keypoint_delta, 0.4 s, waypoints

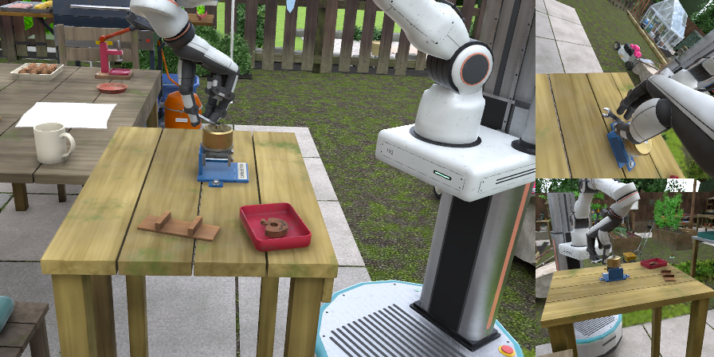R -121 366 1162, 0 100 0, 73 0 69, 20, tips 21 43 177, 34 85 178, 9 84 178, -13 61 80, -32 60 72. Base. Camera 477, 2 40 91, 100 -6 0

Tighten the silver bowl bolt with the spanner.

R510497508511500510489500488t501536487i500499500m500499500r499500500l500500500 B500500500
